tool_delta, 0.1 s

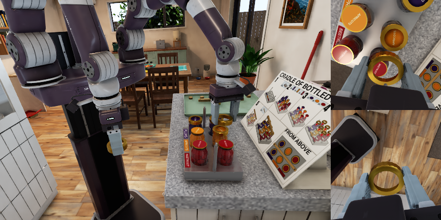R -159 300 422, -1 100 0, 29 1 -96, 55. L 181 298 534, 0 100 1, 98 -1 19, 56. Base. Camera 480, -3 43 90, 100 6 0

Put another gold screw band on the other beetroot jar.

R500500500500500500490 L461489506500499477491 B500500500
